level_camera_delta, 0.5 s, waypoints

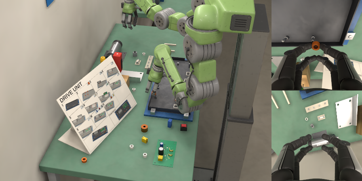R -51 1015 1975, 0 100 0, -45 0 -89, 27, tips 18 -21 147, 18 22 147, -18 21 146, -18 -21 146. L 61 1175 1531, -22 97 5, -24 -1 -97, 17, tips 18 14 146, 18 -20 147, -18 -6 144, -18 6 144. Base. Camera 1246, -1 61 79, 100 2 0

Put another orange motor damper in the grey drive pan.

R500500500500500500501t501500500i500501500m500500500r500500500 L508501509500496500486t500496499i500506498m500498500r500502500 B500500500
